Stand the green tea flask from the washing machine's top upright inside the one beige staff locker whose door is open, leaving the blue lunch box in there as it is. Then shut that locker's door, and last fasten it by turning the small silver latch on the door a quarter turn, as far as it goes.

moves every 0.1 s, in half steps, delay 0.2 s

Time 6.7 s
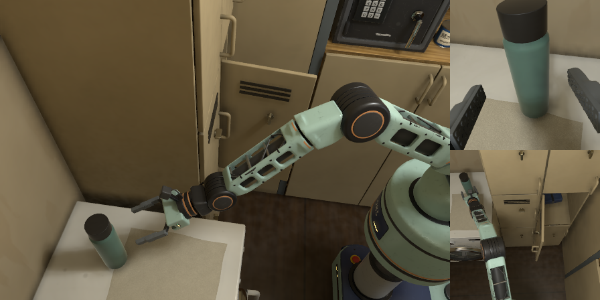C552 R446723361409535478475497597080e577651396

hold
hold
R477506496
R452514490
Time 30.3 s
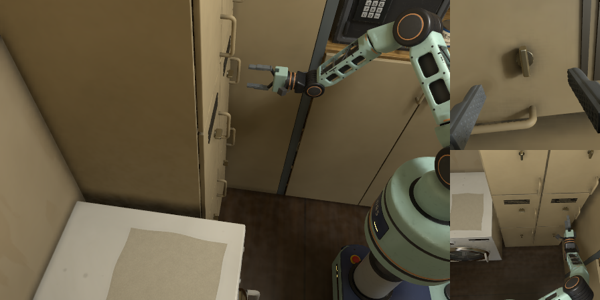C552 R527726515401500514499400495080e641653484

hold
hold
R500498500
hold
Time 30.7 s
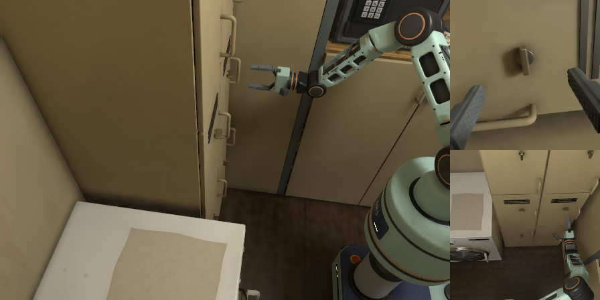C552 R527726515401500514499400495080e642653484

hold
hold
hold
hold
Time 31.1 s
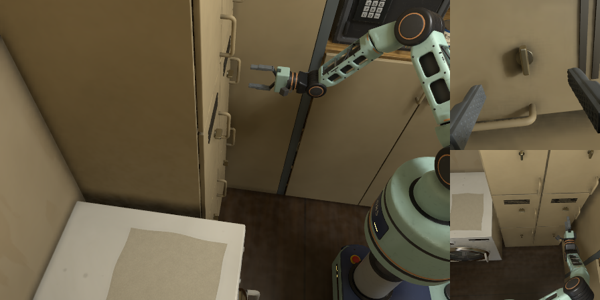C552 R527726515401500514499400495080e642653484

hold
hold
hold
hold
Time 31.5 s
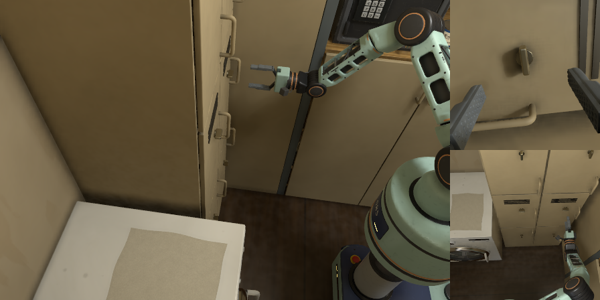C552 R527726515401500514499400495080e642653484

hold
hold
hold
hold
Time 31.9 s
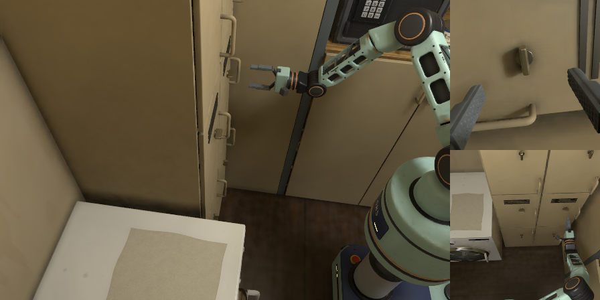C552 R527726515401500514499400495080e642653484

done
